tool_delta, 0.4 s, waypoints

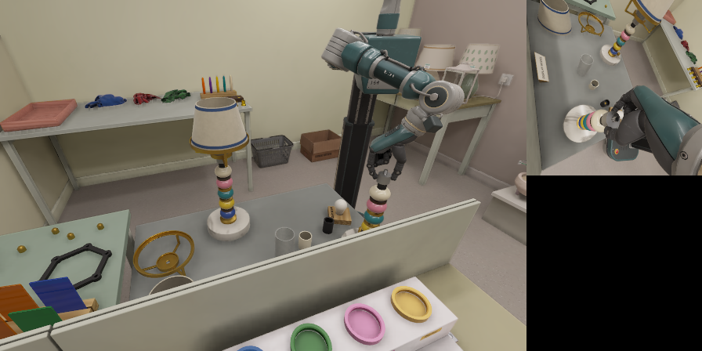R 321 363 594, 15 99 -7, -89 16 43, 17, tips 15 25 124, 16 68 125, 7 45 62, -10 42 56, -22 42 51. Base. Camera 659, -1 52 86, 100 1 0

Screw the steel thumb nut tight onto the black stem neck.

R499500500500510567499t500499500i500501500m500500500r499500500l501499501 B500500500
